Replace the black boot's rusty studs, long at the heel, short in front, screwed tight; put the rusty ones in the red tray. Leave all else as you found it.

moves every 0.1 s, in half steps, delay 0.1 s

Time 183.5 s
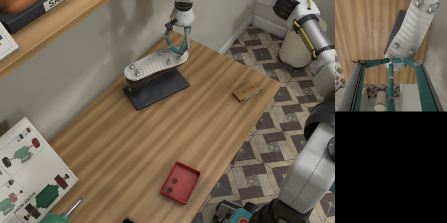C555 R514718474500600501458500591009t500489699i510506699m491505699e602658472

R500508497
R502510496
R502508496
R500506497
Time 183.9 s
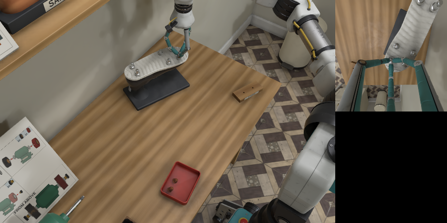C555 R514720474500600501458500591009t500489699i510506699m491505699e602659472

R499504496
R499504496
R499504496
R500504497
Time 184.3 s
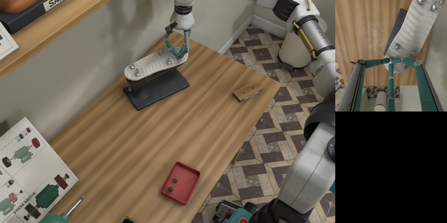C555 R514721474500600501458500591009t500489699i510506699m491505699e602660472

hold
R500502497t500507498i490494496m510494496
Rt500505498i492495497m508496497
R500502497
R500498497t500506498i490494496m510495496
Rt500507498m511494496
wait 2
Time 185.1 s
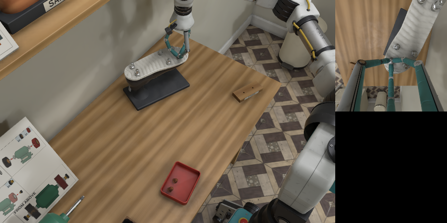C555 R514722474500600501458500591009t500489699i510506699m491505699e602660472

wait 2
R502498496500542500500t500505499i491495497m509495497
R502500496500586500500i492496497m508496497
R502500496500618500500
R502500496500628500500i490496497m509494497
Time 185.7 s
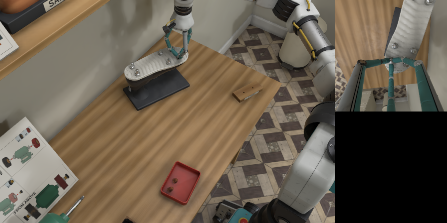C555 R514722474500600501478500598009t500489699i510505699m492506699e602660472

R500500497501632502500t500506498i488495496m509493496
R500500497501632502500t500507497i487495495m510493495
R500500497501632502500e500494500
R500500497500632500500m510493496
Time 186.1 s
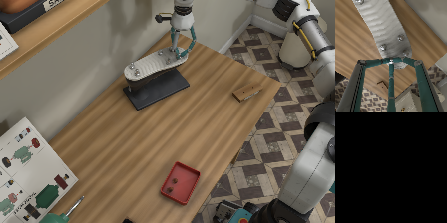C555 R514722474500600500552500585009t500489699i510505699m492505699e603660472

R500498497500632500500i488496496
R500500497500630500500
R500498497500630500500
R500498497500630500500
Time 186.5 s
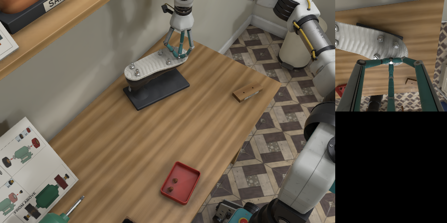C555 R514722474500600500597500523008t500489698i510505699m491505699e603659472

R500498497500632500500
R500498497503632500500e504494499
R500498497503632500500
R500498497502632499500
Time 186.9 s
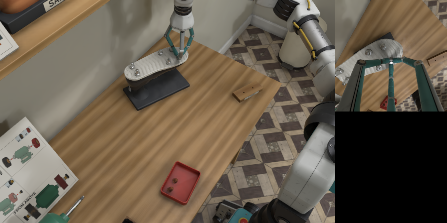C555 R514722474500600500585500447008t500489698i510505699m491505699e603659472

R502498499500632500500
R502496499500630500500
R503496498501630502500
R502496496501630502500e500494500
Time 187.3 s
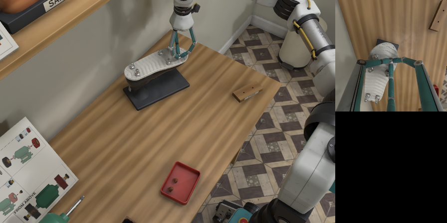C555 R514722474500600500523500403009t500489698i509506699m491505699e602658472

R502496496500632500500
R502496496500632500500
R502494496500632500500
R502494496500624500500
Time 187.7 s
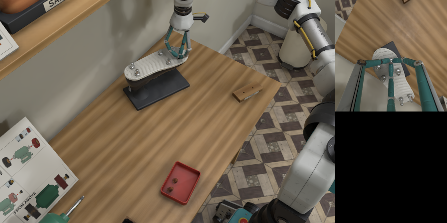C555 R514722474500600500447500415009t500489698i509506699m491505699e603657472

R502494496500588500500
hold
hold
hold
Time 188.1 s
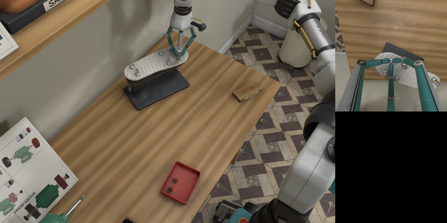C555 R514722474500600500410500457009t500490698i509506699m491506700e603656472

hold
Rt500505499i492495497m509494496
Rt500502500i497498499m503498499
Rt500499500i501500500m499500500
Rt500499500i501501500m499501500
R500496497t500498500i502501500m499501500
Rt500497500i502501500m499501500
Ri502501500m499501500
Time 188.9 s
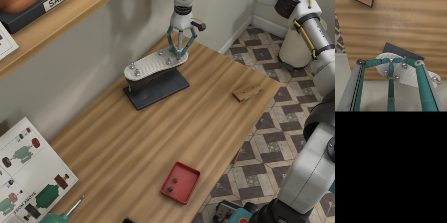C555 R514721474500600500409500458013t500488699i511507699m488507700e603656472

Rt500499500i502501500m497501500
R500498497500494500500t500499500
R500498497500456500500t500499500i502500500e500500500
R500498497500412500500t500498500
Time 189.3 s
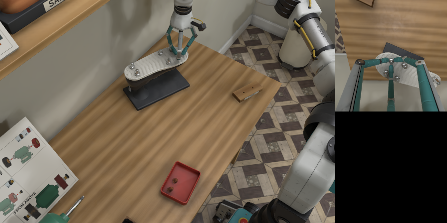C555 R514721474500600500410500456018t500485699i513509699m486508700e603656472

R499498496500380500500
R499498496500368500500t500499501
R500498497500364500500
R500498497500364500500
